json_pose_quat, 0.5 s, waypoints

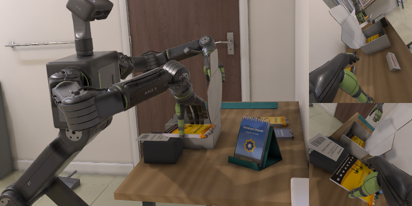R 428 -166 133, 3 0 -100, 12 99 0, 95, tips 20 -1 126, 21 110 122, 4 109 125, -12 108 122, -28 110 99. L 411 435 143, 5 -16 -99, -34 93 -17, 96, tips 15 18 120, 21 -111 121, 4 -112 122, -13 -112 118, -28 -110 98. Base. Camera 716 -1463 539, -28 93 -23, 96 27 -7
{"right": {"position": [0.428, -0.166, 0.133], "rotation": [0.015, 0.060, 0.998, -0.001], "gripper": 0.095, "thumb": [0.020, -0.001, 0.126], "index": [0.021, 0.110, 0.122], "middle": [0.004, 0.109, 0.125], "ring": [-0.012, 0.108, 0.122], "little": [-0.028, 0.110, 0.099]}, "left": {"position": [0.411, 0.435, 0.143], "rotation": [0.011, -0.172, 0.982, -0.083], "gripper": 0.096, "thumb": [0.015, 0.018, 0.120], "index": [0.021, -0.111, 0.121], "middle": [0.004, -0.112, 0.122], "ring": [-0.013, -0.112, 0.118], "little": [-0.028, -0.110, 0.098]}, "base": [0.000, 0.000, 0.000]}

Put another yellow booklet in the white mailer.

{"right": {"position": [0.360, -0.076, 0.137], "rotation": [0.039, 0.019, 0.999, -0.001], "gripper": 0.081, "thumb": [0.018, 0.023, 0.127], "index": [0.020, 0.105, 0.124], "middle": [0.005, 0.099, 0.126], "ring": [-0.011, 0.098, 0.124], "little": [-0.028, 0.110, 0.098]}, "left": {"thumb": [0.016, 0.018, 0.120], "index": [0.021, -0.112, 0.120], "ring": [-0.012, -0.113, 0.118], "little": [-0.028, -0.109, 0.098]}}
